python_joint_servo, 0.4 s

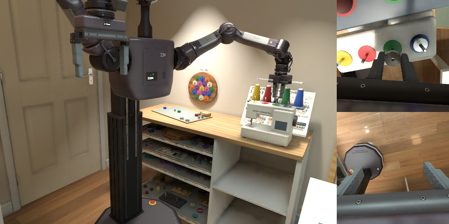R joints -2 143 5 96 -84 53 103, 399 -433 1201, 0 0 -100, 0 -100 0, 110. L joints -41 134 -1 60 -59 51 -8, 477 620 1028, 0 1 -100, 98 -17 0, 29. Torso joints 716. Base. Camera 905 -739 1251, -66 71 -25, 73 69 3
right.servo_j([-0.029, 2.501, 0.089, 1.681, -1.462, 0.927, 1.795])
right.gripper.move(0.110)
left.servo_j([-0.715, 2.332, -0.011, 1.052, -1.037, 0.888, -0.139])
left.gripper.move(0.029)
torso.move(0.716)
base.move(0.000, 0.000, 0.000)

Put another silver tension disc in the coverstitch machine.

left.servo_j([-0.723, 2.324, -0.006, 1.053, -1.028, 0.879, -0.133])
left.gripper.move(0.024)
